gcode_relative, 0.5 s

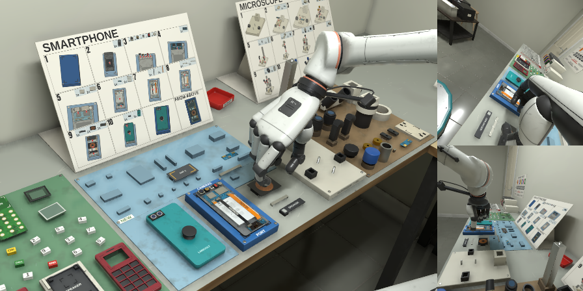R 428 261 75, 0 -1 -100, -34 94 0, 33, tips 22 29 161, 22 105 163, 9 61 105, -14 57 94, -30 55 84. Base. Camera -299 764 740, 74 -36 -57, -36 -93 11

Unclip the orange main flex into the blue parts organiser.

G91 G1 X0.0 Y0.0 Z0.0 A0.0 B0.0 C0.0 S97.2
M100 (thumb) 1.1 -41.6 12.8
M100 (index) 0.5 38.6 11.8
